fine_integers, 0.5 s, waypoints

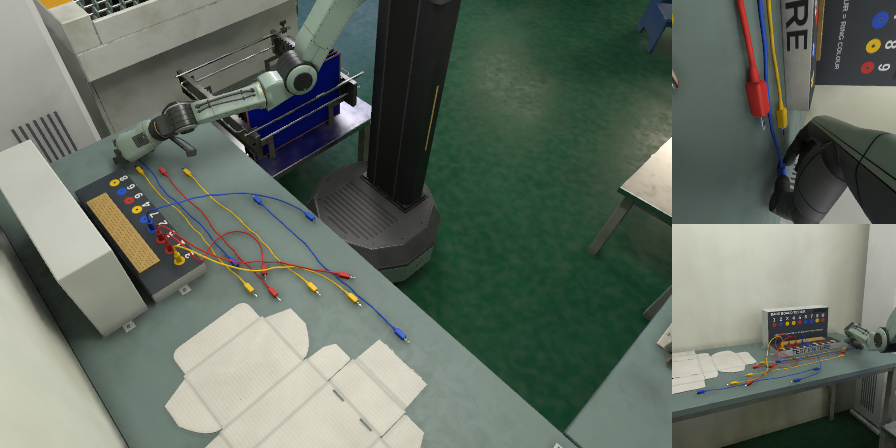R 754 -317 769, 2 -78 -62, 100 2 0, 7, tips 23 37 128, 24 75 130, 7 52 89, -13 48 79. Base. Camera 999 916 1761, -41 -48 -78, -76 66 0
75425,-31709,76912,16587,17013,-8053,713,2259,3745,12840,2377,7519,13046,741,5218,8932,-1329,4803,7917,0,0,0

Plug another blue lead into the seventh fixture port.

75434,-31712,76596,16593,17022,-8021,181,2236,4098,12904,2378,7086,13056,714,5224,8981,-1332,4794,7956,0,0,0
